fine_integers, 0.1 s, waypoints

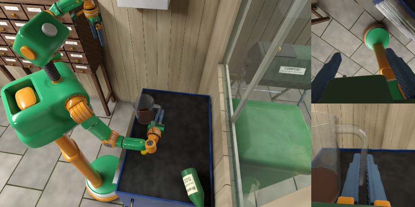R 437 -246 114, 75 65 -12, 65 -76 -3, 9. L 337 181 388, 0 0 -100, 0 -100 0, 80. Camera 64 -731 976, 35 50 -79, 81 -59 -1
43723,-24560,11356,-19330,-6810,-16893,917,33702,18118,38771,-31409,-6,23,8000

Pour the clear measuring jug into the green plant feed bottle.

43561,-23414,8381,-19081,-7093,-16541,47,33660,18044,38779,-31420,-3,16,8000
